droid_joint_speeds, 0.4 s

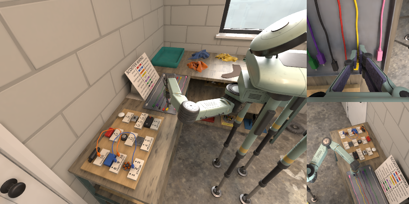R joints -51 103 86 118 78 89 28, 649 -56 27, 1 4 -100, -100 8 0, 3. Torso joints 582. Base. Camera 439 808 812, 28 -71 -64, -94 -33 -5

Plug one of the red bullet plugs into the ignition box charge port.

[-0.02, 0.00, 0.00, 0.06, 0.00, -0.01, -0.03, 0.88, 0.000, 0.000, 0.000, 0.000]
